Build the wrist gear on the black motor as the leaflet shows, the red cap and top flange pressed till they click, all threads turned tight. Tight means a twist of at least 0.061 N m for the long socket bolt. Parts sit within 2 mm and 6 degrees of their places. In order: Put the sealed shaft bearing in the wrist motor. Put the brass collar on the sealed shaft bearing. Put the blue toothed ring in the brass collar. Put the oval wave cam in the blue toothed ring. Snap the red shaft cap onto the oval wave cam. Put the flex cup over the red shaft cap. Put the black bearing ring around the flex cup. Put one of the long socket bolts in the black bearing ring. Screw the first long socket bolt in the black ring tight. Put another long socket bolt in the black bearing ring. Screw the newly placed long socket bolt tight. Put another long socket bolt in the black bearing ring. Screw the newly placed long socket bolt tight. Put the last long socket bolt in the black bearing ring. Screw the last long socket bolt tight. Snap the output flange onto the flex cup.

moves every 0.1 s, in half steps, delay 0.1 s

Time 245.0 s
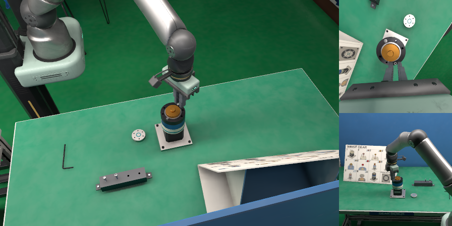C552 R508671394501600500426500567012e451570450

R493500502500388500500
R493500502500396500500
R497500500500438500500
R500500500500488500488
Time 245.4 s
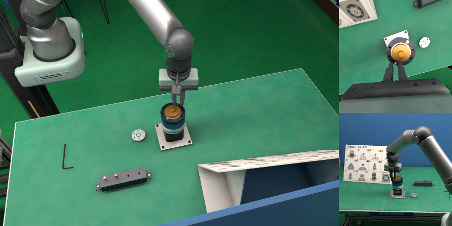C552 R506671394500600500400500495012e446567445

R503500500500544500500
R507500498500590500500
R507500498500608500500
R508500497500612500500
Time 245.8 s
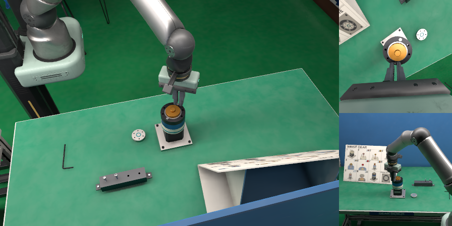C552 R507671394500600500411500547007e449569448

R507500496500612500500
R505500494499602499500
R503500497499562499500
R501500499500512500510
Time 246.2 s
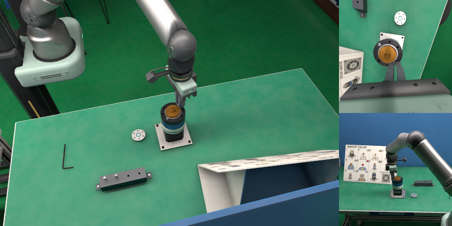C552 R508671393500600500460500592007e453571452

R500500503500456500505
R497500506500410500500
R493500504500390500500
R494500503500388500500
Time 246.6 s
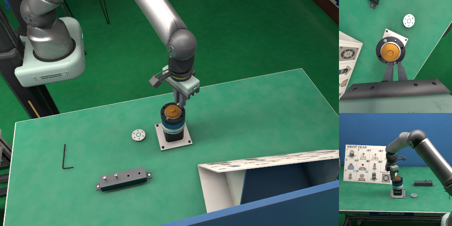C552 R508671394500600500425500567012e452570450

R494500503500390500500
R493500502500396500500
R494500500500436500500
R500500500500488500488
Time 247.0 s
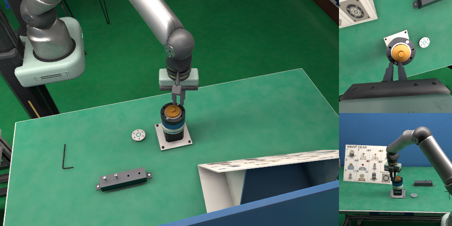C552 R506671394500600500400500492012e446567445

R504500501500546500500
R507500498500590500500e513508515
R507500498500608500500
R508500497500612500500
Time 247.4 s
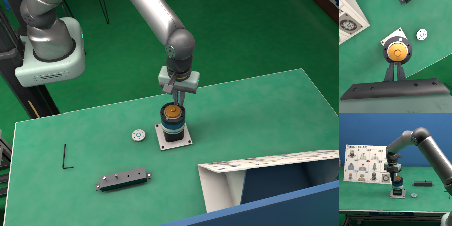C552 R507671394500600500407500536007e448568446

R507500496500612500500
R505500494499604499500
R503500497499564499500
R501500499500514500510
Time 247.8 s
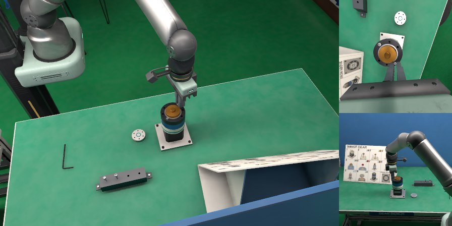C552 R508671393500600500460500592007e453571452

R500500503500456500505
R496500504500408500500
R495500506500390500500
R494500503500388500500
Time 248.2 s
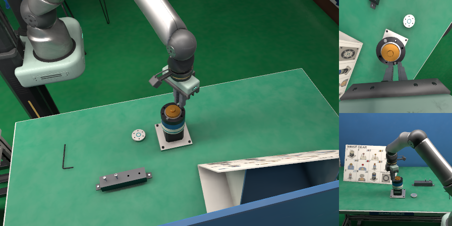C552 R508671394500600500425500567012e451570450

R493500502500390500500
R493500502500398500500
R496500502500436500500
hold
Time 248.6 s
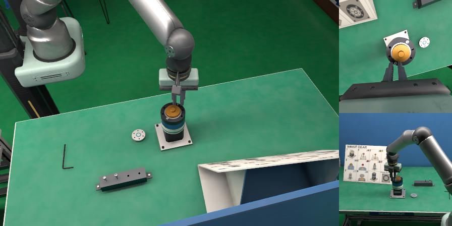C552 R506671394500600500400500495012e446567445

hold
hold
R503500500500548500488
R507500498500596500500
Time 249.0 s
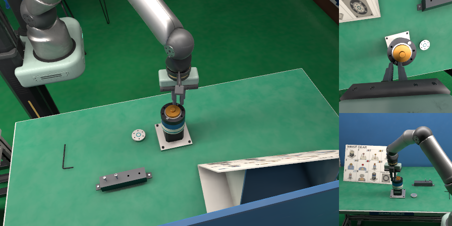C552 R506671394500600500400500496012e446567444

R507500498500610500500
R507500496500610500500
R507500496500612500500
R505500494499604499500
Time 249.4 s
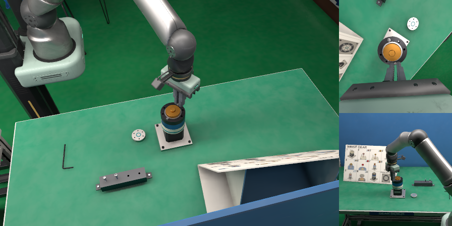C552 R508671394500600501431499572007e451570449

R503500497499562499500
R501500499499512499510
R500500503500456500505
R497500506500410500500
